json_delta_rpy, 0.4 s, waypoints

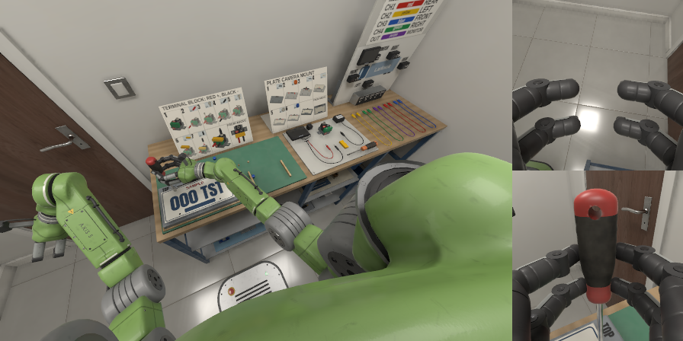R 583 166 222, 43 90 -7, 90 -43 -1, 25, tips 18 -20 146, 18 21 147, -18 18 146, -18 -17 146. L 435 500 216, -10 70 -71, 99 15 0, 30, tips 18 23 130, 18 -23 131, -18 -23 130, -18 23 130. Base. Camera 99 -27 759, 52 -22 -82, -39 -92 0

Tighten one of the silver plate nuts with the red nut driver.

{"right": {"position": {"x": 0.0, "y": 0.0, "z": -4.0}, "rotation": {"roll": -0.1, "pitch": 0.0, "yaw": -0.5}, "grip": 0.08, "thumb": {"thumb_x": -0.3, "thumb_y": 26.0, "thumb_z": -12.0}, "index": {"index_x": 0.0, "index_y": -40.9, "index_z": -22.9}, "middle": {"middle_x": 0.0, "middle_y": -36.9, "middle_z": -22.0}, "ring": {"ring_x": 0.0, "ring_y": 34.1, "ring_z": -18.0}}, "left": {"position": {"x": -0.2, "y": -0.2, "z": -0.6}, "thumb": {"thumb_x": 0.0, "thumb_y": -0.1, "thumb_z": 0.0}, "index": {"index_x": 0.0, "index_y": -0.3, "index_z": -0.7}, "middle": {"middle_x": 0.0, "middle_y": -0.1, "middle_z": -0.1}, "ring": {"ring_x": 0.0, "ring_y": -0.1, "ring_z": -0.1}}, "base": {"forward": -0.1, "left": -0.3, "turn_left": 0.0}}
